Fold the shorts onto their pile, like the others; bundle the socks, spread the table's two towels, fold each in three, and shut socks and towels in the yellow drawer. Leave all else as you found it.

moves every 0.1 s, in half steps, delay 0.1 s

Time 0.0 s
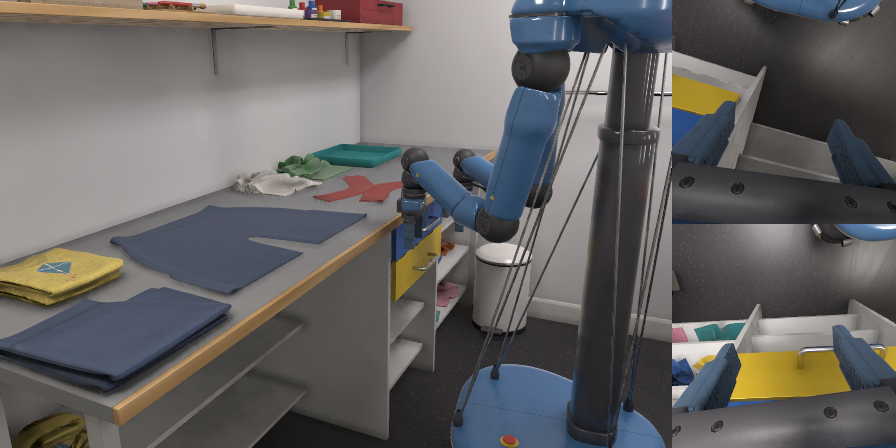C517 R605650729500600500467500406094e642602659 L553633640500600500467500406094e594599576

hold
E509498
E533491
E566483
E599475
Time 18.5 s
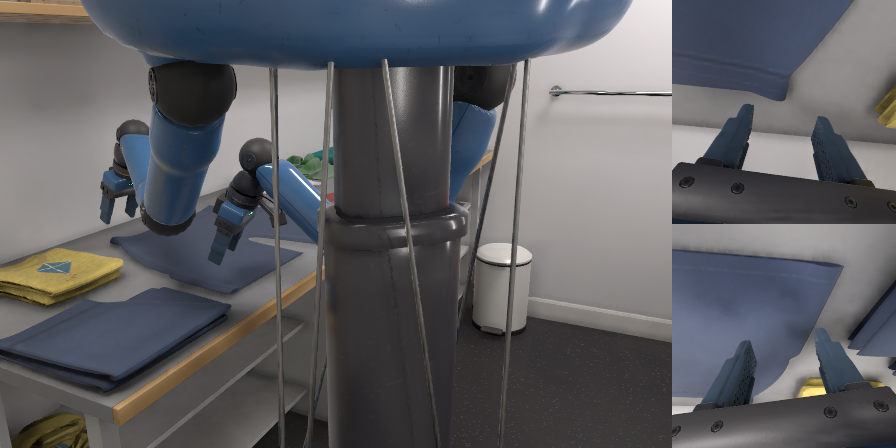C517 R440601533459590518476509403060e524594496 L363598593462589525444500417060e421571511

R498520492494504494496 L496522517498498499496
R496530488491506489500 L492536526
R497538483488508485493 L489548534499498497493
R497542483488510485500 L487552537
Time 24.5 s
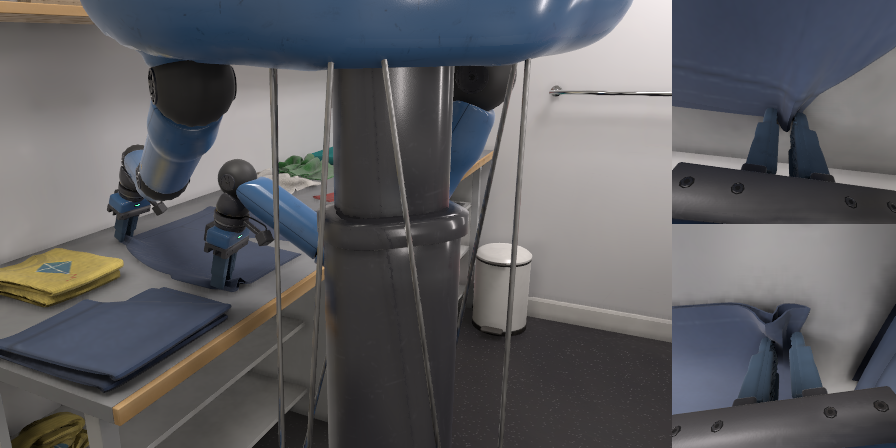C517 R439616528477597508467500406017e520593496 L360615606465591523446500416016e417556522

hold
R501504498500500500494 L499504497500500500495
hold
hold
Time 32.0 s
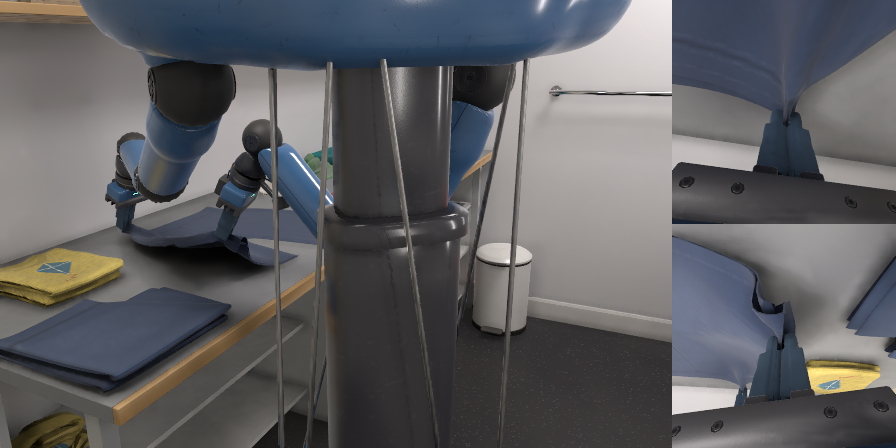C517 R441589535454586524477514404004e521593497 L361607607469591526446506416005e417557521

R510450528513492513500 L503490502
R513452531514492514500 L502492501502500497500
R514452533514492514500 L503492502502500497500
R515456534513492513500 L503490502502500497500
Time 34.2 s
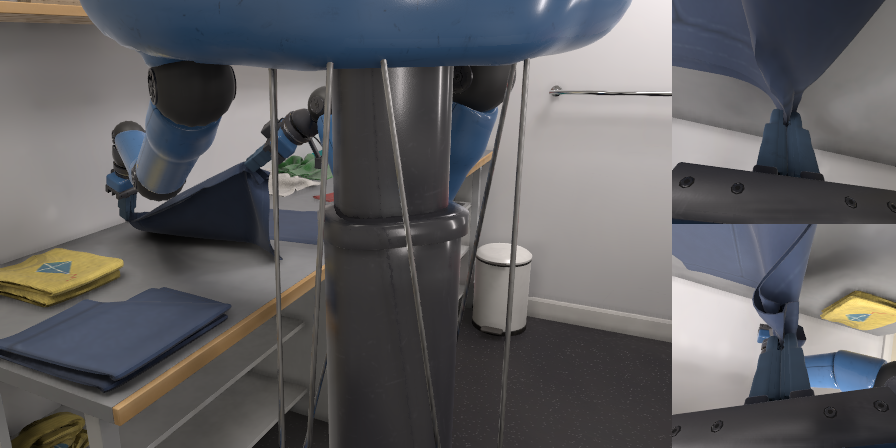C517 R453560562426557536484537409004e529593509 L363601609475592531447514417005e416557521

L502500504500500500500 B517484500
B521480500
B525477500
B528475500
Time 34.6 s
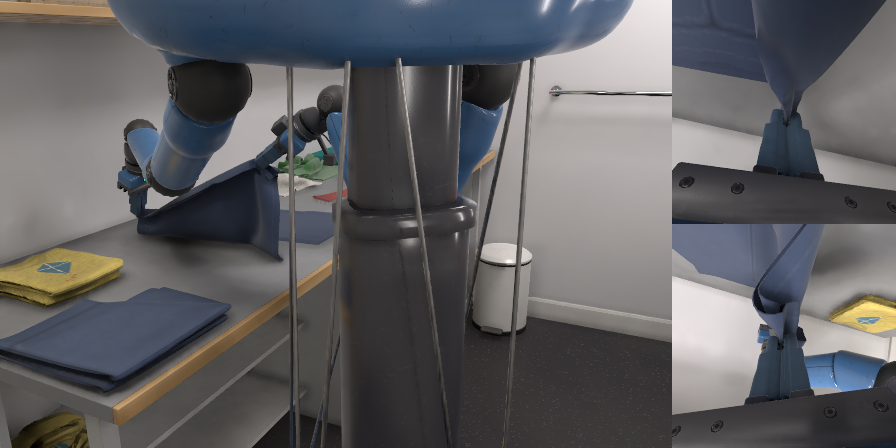C517 R459560574426557536484537408004e535593521 L369601621475592531447514417005e422557533

B530473500
B531471500
B533470500
B533470500
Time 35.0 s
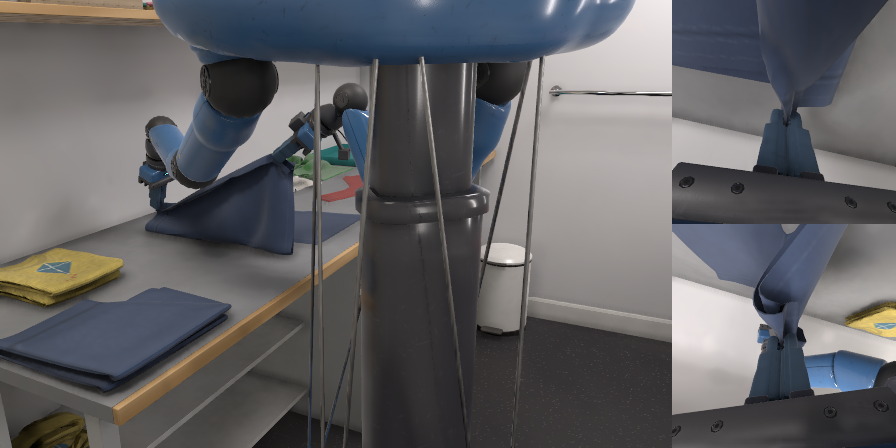C517 R467560590426557536484537408004e543593538 L378601638475592531447514417005e430557550

B532470500
B530472501
R499498497 B529474501
B526477500
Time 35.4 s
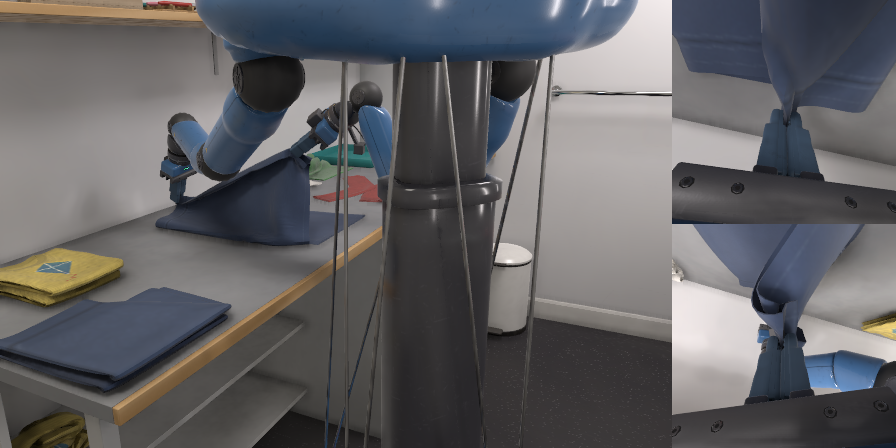C517 R476560607426557536485537408004e551593555 L386601654475592531447514416005e438557566

B522480500
B517484500
B513487500
B508492500
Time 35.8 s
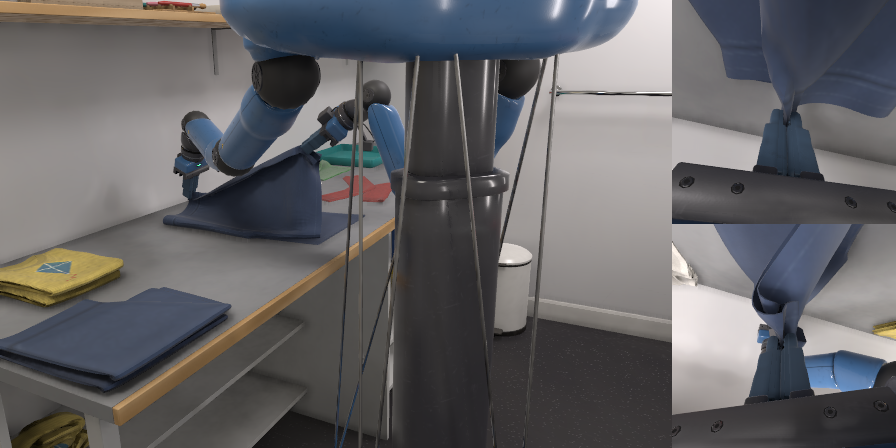C517 R480561618426557536485537408004e556593565 L391602665475592531447513416005e443557576

B504497500
hold
hold
hold
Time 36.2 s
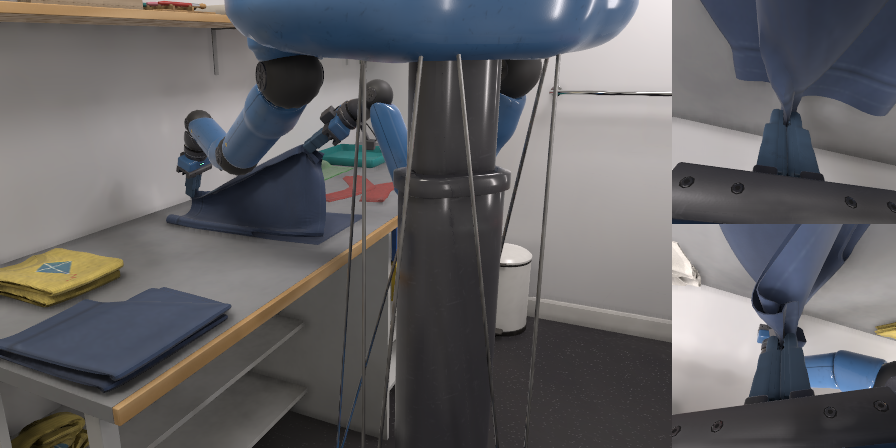C517 R481560618426557536485537408004e557593566 L391601665475592531447514416005e444557577

hold
hold
hold
hold
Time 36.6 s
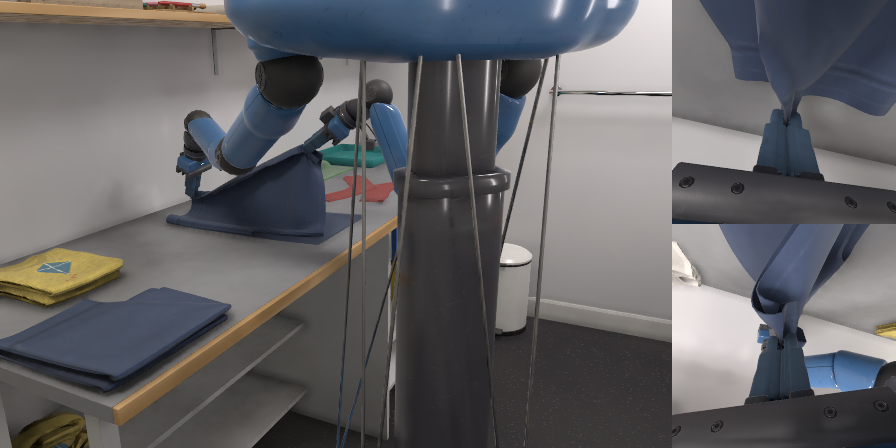C517 R481560618426557536485537408004e557593566 L391601665475592531447514416005e444557577

hold
hold
hold
hold
R504506505496502499500
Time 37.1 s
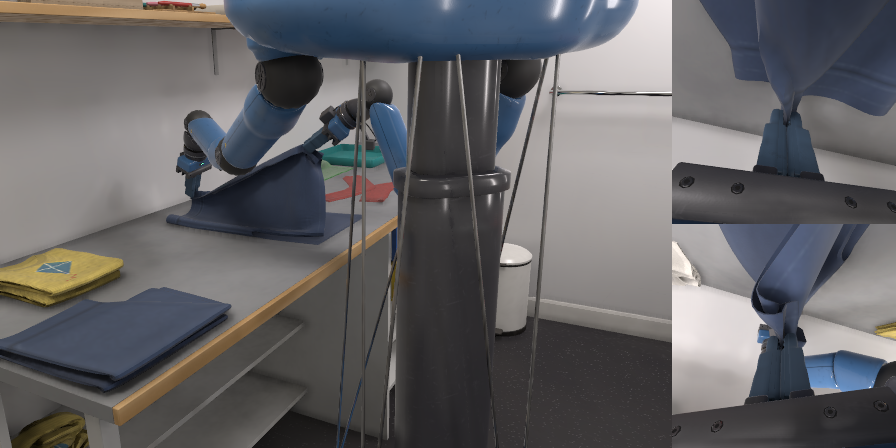C517 R481560618426557536485537408004e557593566 L391601665475592531447514416005e444557577

R509514511491502496500 L500500500499502502500
R515522517487504494500 L501502503498504506500
R518526519483506493500 L502502504497504508500
R519530522480506494500 L502504504497504508500
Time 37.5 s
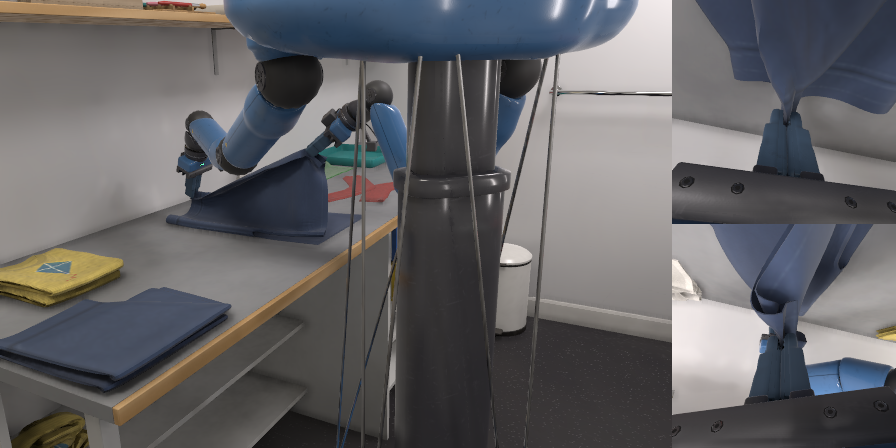C517 R484565622430564532483528406004e557592568 L391602666473591530445511417005e445557578

R517530521480504494500 L502502504498504506500
R517532521481504492500 L502504504498504506500
R517532521481506492500 L502504504498506506500
R517532521481506492500 L502504501497506508500
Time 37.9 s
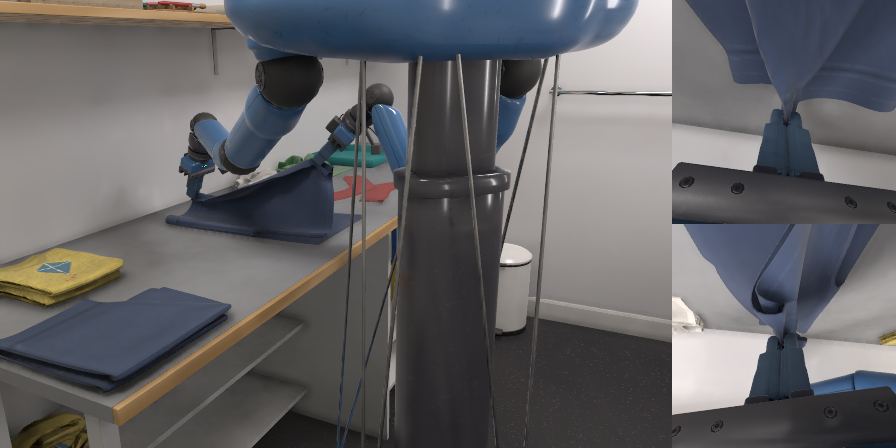C517 R487573627434571524480515403004e558591572 L392603667469591529441506419005e446557578

R517532521481506492500 L502502501497504508500
R518534524481506492500 L502504504498504506500
R518536527480506494500 L501506506498504506500
R517540528480506494500 L501506506496504507500
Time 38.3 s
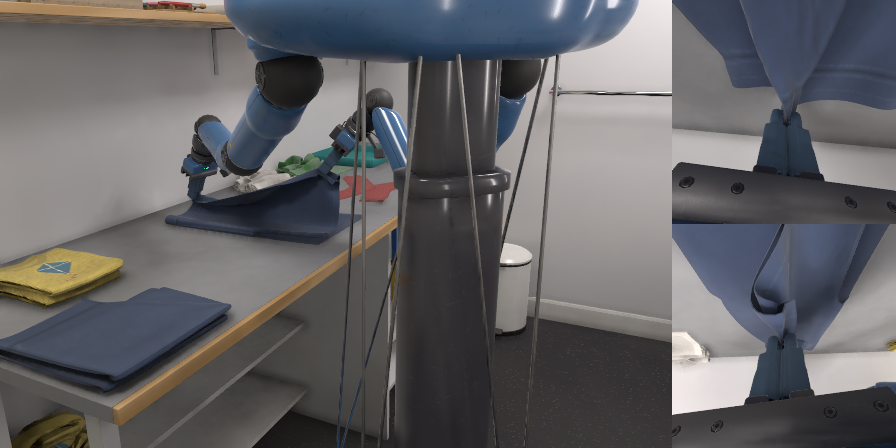C517 R491580632439578516476501403004e559590575 L392604667466589529439502421005e447557579

R517542528483506493500 L502506504496504507500
R518542527483506493500 L502508504498504506500
R518540527483506493500 L502508504498504506500
R518540527483504493500 L502506504498506506500
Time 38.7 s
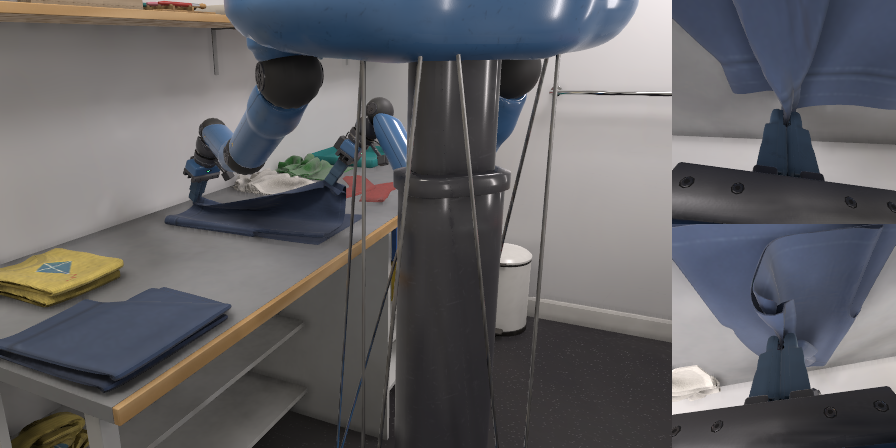C517 R495590638444582507472489405004e561589579 L393606668462588528437497423005e448557580

R518542527481504492500 L501508503498506506500
R517544526481506492500 L501510503497504508500
R515544524483506493500 L502508504497504508500
R515544520481506492500 L502508504497504508500
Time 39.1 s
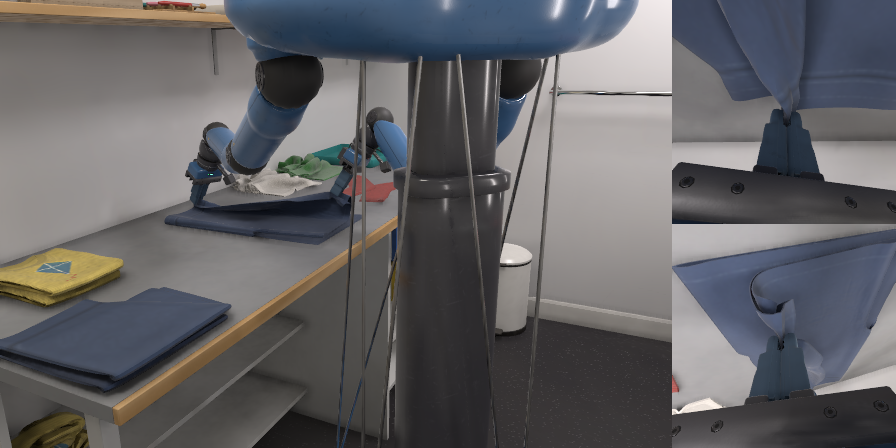C517 R498600644448586497468477408004e562587583 L393608669459587527434492425005e450557580

R515542520481506492500 L502512504497504505500
R514542519481506492500 L501512506497504505500
R513542516481506492500 L501512506497506508500
R513532513484506494500 L501512503
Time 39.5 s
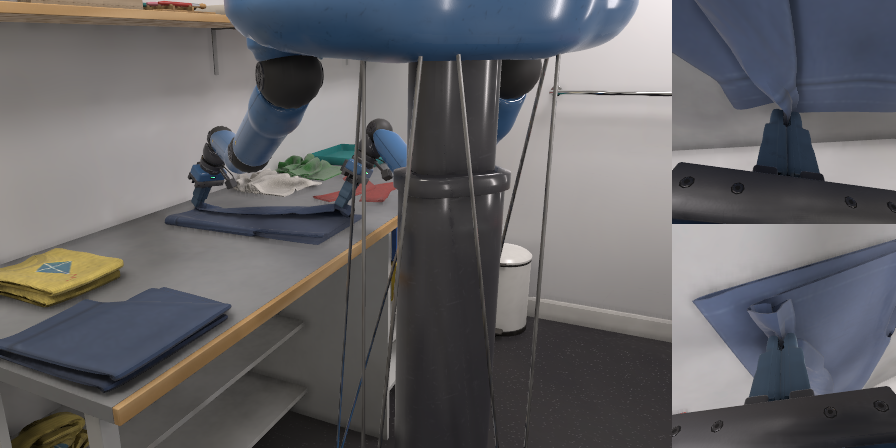C517 R501609648453587486462466414004e562583588 L394611670456586527432488427005e451556581

R509524508489504495500 L500508500499502504500
R505512503 L498502499
L498502499
hold
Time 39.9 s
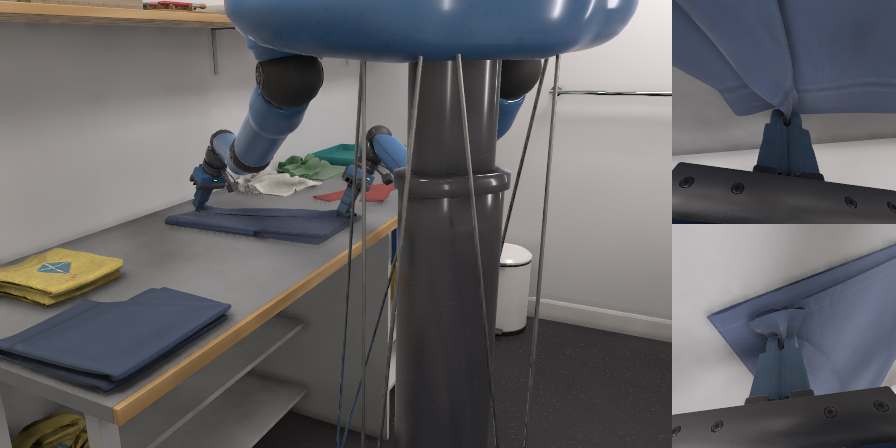C517 R502613650454587483460463416004e562582589 L394612670454585527432486428005e451556581

hold
R501500498504500498510 L498500499500500500510
R501500498508500496513 L498500499501500498512
R501500498512500493500 L497498498504500498500
R501498498517500492524 L497498498505502496523
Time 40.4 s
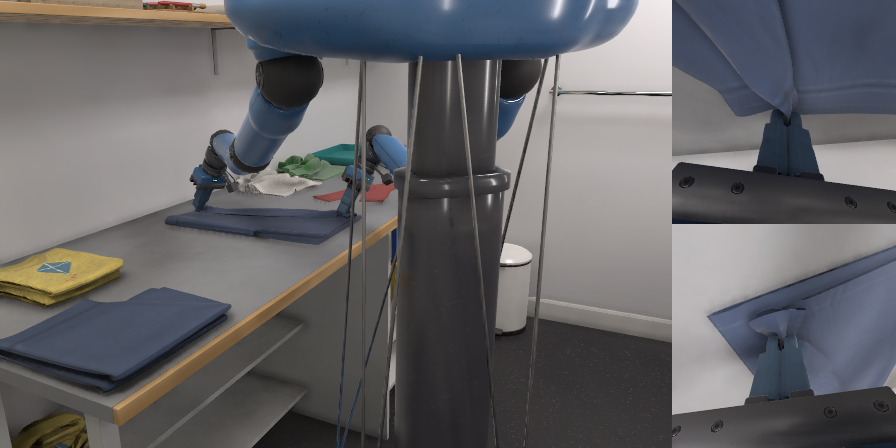C517 R503613650456589486460467415010e561583588 L394612671455585527432488428005e451557580

R499498497520500492500 L498500499506502494500
R498498496518500491511 L498498499506500494517
R498498496518500491500 L499498497505500496500
R499498497518500491511 L501498498505500496511
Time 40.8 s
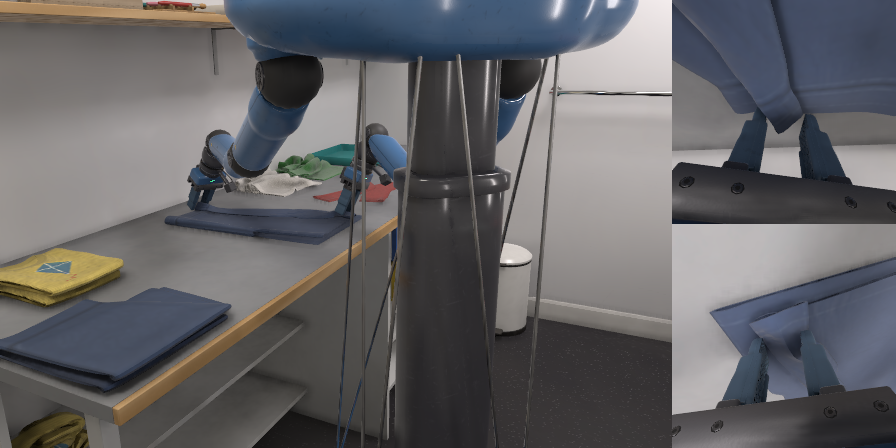C517 R502612649462592499458481411039e560586583 L393612670458585531431493428040e450559578

R499498497517500492500 L501500498506500494500
R498496499517500492506 L500498500506500494505
R499498497514500493500
R500498500511500495500 L498498499502500497500
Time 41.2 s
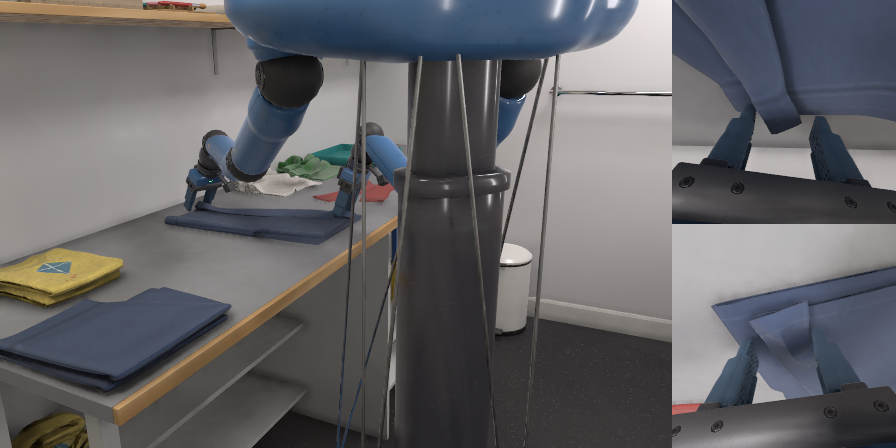C517 R502612649468594511457496410056e560588579 L393612670462586535431498427056e449561577

R500500500
hold
hold
hold
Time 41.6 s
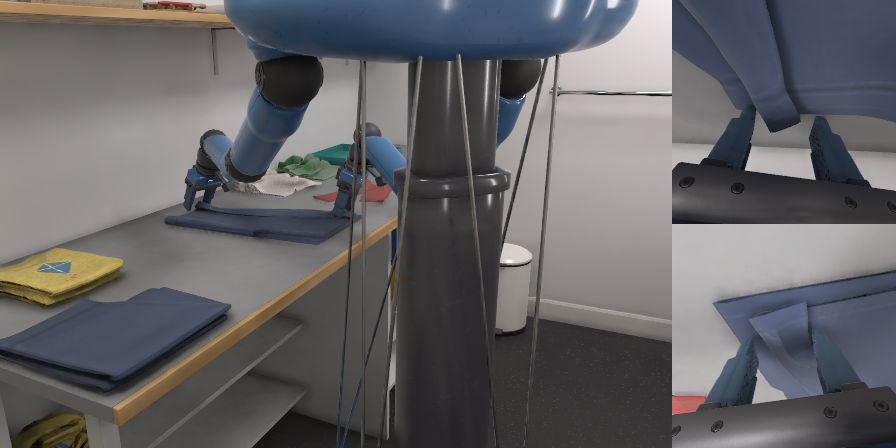C517 R502612649469594514457500410056e560589578 L393612670463586535431500427056e449561577

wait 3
R499498497 L499498497
hold
hold
R500500500
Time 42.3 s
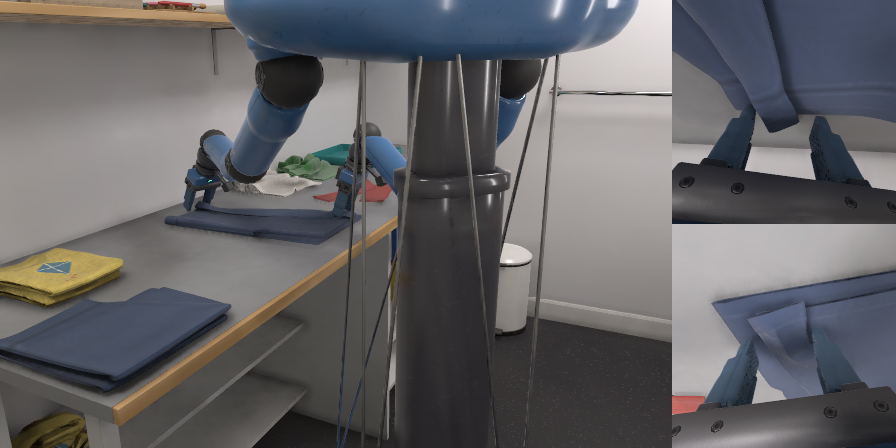C517 R502612648469594514457500410056e560589578 L393611670463586535431500427056e449561577

hold
R500500500504500498500 L503500499504500498500
R500500500509500494500 L504500501506500494500
R498500499513500492500 L506498499511500491500
R497500501514500490500 L508498498513500487500
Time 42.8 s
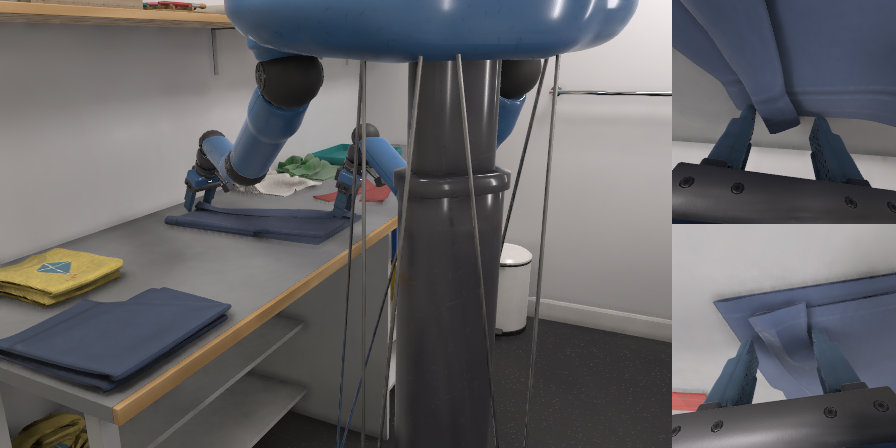C517 R502612648473594520457506410056e559589576 L394611670466585539431506428056e449564575

R499500502515500488500 L510500499513500487500
R503500507514500490500 L508498506512500489500
R509500518 L512500515
R515498527 L517498526
